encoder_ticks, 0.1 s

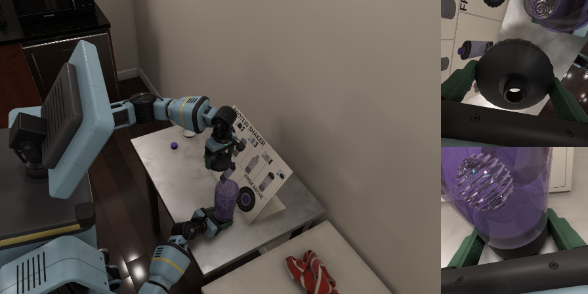R joints 29 6 -49 85 -25 -40 -131, 541 15 16, 88 29 -39, 32 -95 2, 79. L joints 91 19 -73 67 -101 102 152, 554 134 224, -1 0 -100, -96 -27 1, 95. Torso joints 520. Base. Camera 160 -641 1191, 32 62 -72, 92 -37 8
2373,2120,1489,3014,1765,1592,560,79,3081,2261,1219,2809,900,3206,3774,95,520,0,0,2048

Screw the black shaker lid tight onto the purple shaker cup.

2374,2120,1489,3014,1765,1591,559,69,3125,2169,1221,2720,905,3225,3780,85,520,0,0,2048
